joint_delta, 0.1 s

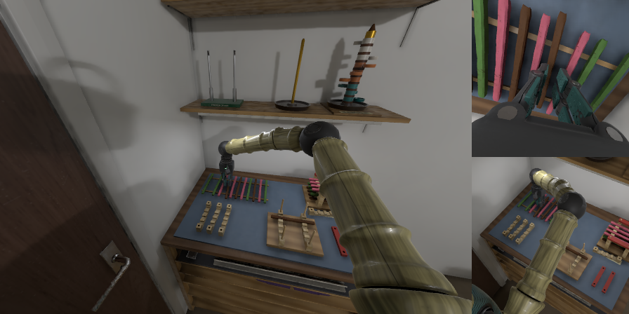R joints 106 14 51 70 -61 -65 60, 908 -41 65, 0 -1 -100, 27 96 0, 19. Torso joints 671. Base. Camera 140 -10 694, 86 -9 -51, -11 -99 0

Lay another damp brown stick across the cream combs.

R495502498502496505481500 B500500500
